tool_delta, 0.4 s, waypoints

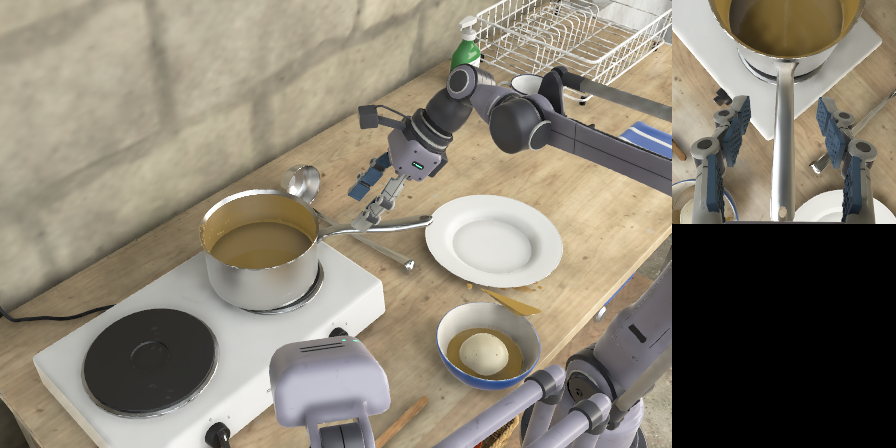R 37 691 819, -58 82 -4, -6 0 100, 60. Camera 905, 0 66 75, 100 0 0

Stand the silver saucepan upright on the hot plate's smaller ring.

R512501445500510500500
